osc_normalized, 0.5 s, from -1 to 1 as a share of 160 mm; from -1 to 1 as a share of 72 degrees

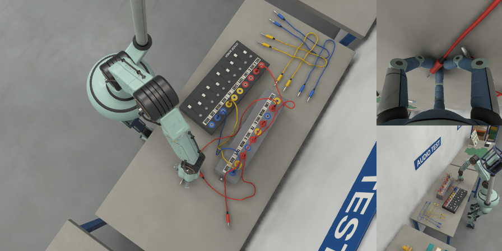R 405 -193 852, 1 -22 -98, 100 2 1, 19, tips 0 -19 133, 16 9 131, -13 8 133. Base. Camera 433 -218 2143, -11 17 -98, 84 54 0

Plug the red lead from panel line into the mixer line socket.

[0.000, 0.000, 0.000, 0.000, 0.000, 0.000, 1.00, 0.000, 0.106, -0.074, -0.126, -0.080, -0.097, 0.105, -0.065, -0.107, 0.000, 0.000, 0.000]
